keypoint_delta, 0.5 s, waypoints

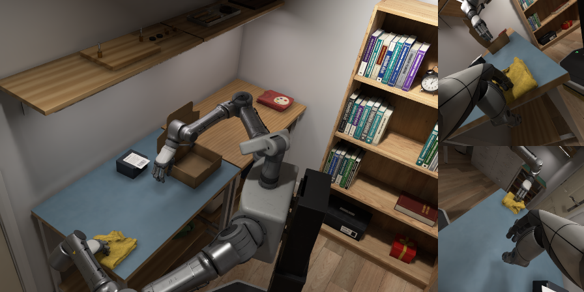R -123 1247 1377, 0 100 0, -54 0 -84, 34, tips 14 26 135, 25 76 136, 6 76 136, -12 76 132. L -342 1367 978, 9 98 18, -45 20 -87, 67, tips 12 -10 134, 24 -92 135, 7 -94 136, -12 -93 132. Base. Camera 2161, 6 60 80, 99 -10 0

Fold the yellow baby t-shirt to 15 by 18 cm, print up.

R499500500498501496503501503t500500500i500500500 L475528453537496567519466533t500500500i500504500m499506500r500500500 B500500500
